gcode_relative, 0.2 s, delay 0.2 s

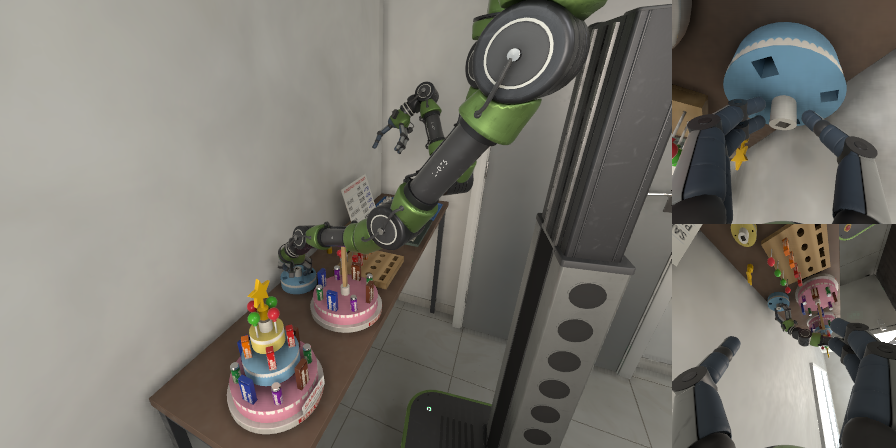R 409 -439 1262, 31 53 -79, -87 50 0, 100, tips 0 -59 146, 12 58 147, -12 58 147. L 660 -82 881, 15 -48 -87, 95 30 0, 40, tips 0 29 146, 12 -28 147, -12 -28 147. Base. Camera 172 773 1514, 32 -85 -42, -94 -34 -5

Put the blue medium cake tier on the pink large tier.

T1 G91 G1 X0.0 Y0.0 Z0.0 A0.0 B0.0 C0.0 S100.1
T2 G91 G1 X0.0 Y0.0 Z0.0 A0.0 B0.0 C0.0 S29.7
T2 M100 (thumb) 0.0 -2.5 0.0
T2 M100 (index) 0.0 2.6 -0.1
T2 M100 (middle) 0.0 2.6 0.0
